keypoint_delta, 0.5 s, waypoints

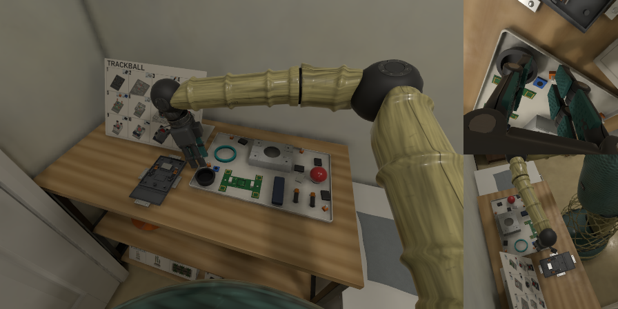R -110 505 496, 24 97 -2, 3 2 100, 34. Base. Camera 1375, 0 70 71, 100 0 0

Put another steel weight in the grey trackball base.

R661489481504503522444506506 B500500500
